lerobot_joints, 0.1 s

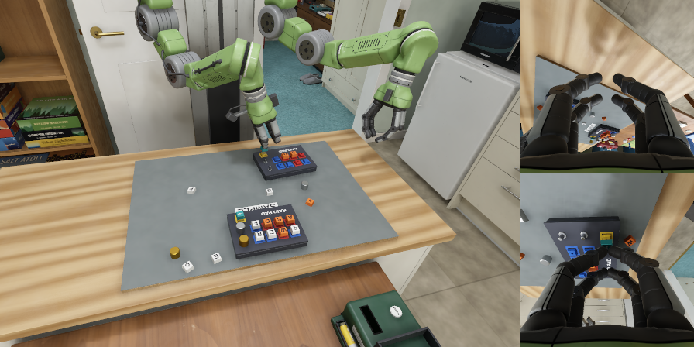R joints -31 -8 45 80 143 140 -24, 409 86 79, -4 31 -95, -99 -13 0, 0, tips 18 -7 147, 18 9 147, -18 6 146, -18 -5 146. L joints 34 -11 73 50 137 146 -54, 469 388 111, 13 -20 -97, 84 54 0, 14, tips 18 15 147, 18 -15 147, -18 -15 147, -18 15 147. Torso joints 741. Base. Camera 1118 -107 546, -76 18 -63, 20 98 4
{"right_j1.pos": -31.4, "right_j2.pos": -7.7, "right_j3.pos": 45.0, "right_j4.pos": 80.4, "right_j5.pos": 143.0, "right_j6.pos": 140.4, "right_j7.pos": -23.7, "right_grip.pos": 0, "right_thumb_x.pos": 18.1, "right_thumb_y.pos": -6.9, "right_thumb_z.pos": 146.6, "right_index_x.pos": 18.4, "right_index_y.pos": 9.4, "right_index_z.pos": 147.2, "right_middle_x.pos": -18.4, "right_middle_y.pos": 6.1, "right_middle_z.pos": 146.1, "right_ring_x.pos": -18.4, "right_ring_y.pos": -5.3, "right_ring_z.pos": 146.2, "left_j1.pos": 34.1, "left_j2.pos": -11.4, "left_j3.pos": 73.4, "left_j4.pos": 50.0, "left_j5.pos": 136.6, "left_j6.pos": 145.7, "left_j7.pos": -54.3, "left_grip.pos": 11, "left_thumb_x.pos": 18.0, "left_thumb_y.pos": 15.0, "left_thumb_z.pos": 146.5, "left_index_x.pos": 18.4, "left_index_y.pos": -15.3, "left_index_z.pos": 146.7, "left_middle_x.pos": -18.4, "left_middle_y.pos": -14.9, "left_middle_z.pos": 146.8, "left_ring_x.pos": -18.4, "left_ring_y.pos": 15.0, "left_ring_z.pos": 146.6, "t1.pos": 741.4, "forward.pos": 0.0, "left.pos": 0.0, "turn_left.pos": 0.0}

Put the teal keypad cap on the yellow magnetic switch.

{"right_j1.pos": -31.2, "right_j2.pos": -7.5, "right_j3.pos": 44.9, "right_j4.pos": 79.9, "right_j5.pos": 143.1, "right_j6.pos": 140.7, "right_j7.pos": -24.0, "right_grip.pos": 0, "right_thumb_x.pos": 18.1, "right_thumb_y.pos": 1.0, "right_thumb_z.pos": 142.8, "right_index_x.pos": 18.4, "right_index_y.pos": -1.9, "right_index_z.pos": 142.1, "right_middle_x.pos": -18.4, "right_middle_y.pos": -3.4, "right_middle_z.pos": 141.6, "right_ring_x.pos": -18.4, "right_ring_y.pos": 4.2, "right_ring_z.pos": 141.9, "left_j1.pos": 34.1, "left_j2.pos": -11.4, "left_j3.pos": 73.4, "left_j4.pos": 50.0, "left_j5.pos": 136.6, "left_j6.pos": 145.7, "left_j7.pos": -54.3, "left_grip.pos": 12, "left_thumb_x.pos": 18.0, "left_thumb_y.pos": 15.7, "left_thumb_z.pos": 146.3, "left_index_x.pos": 18.4, "left_index_y.pos": -15.6, "left_index_z.pos": 146.8, "left_middle_x.pos": -18.4, "left_middle_y.pos": -14.8, "left_middle_z.pos": 147.1, "left_ring_x.pos": -18.4, "left_ring_y.pos": 15.1, "left_ring_z.pos": 147.1, "t1.pos": 741.4, "forward.pos": 0.1, "left.pos": 0.1, "turn_left.pos": 0.0}
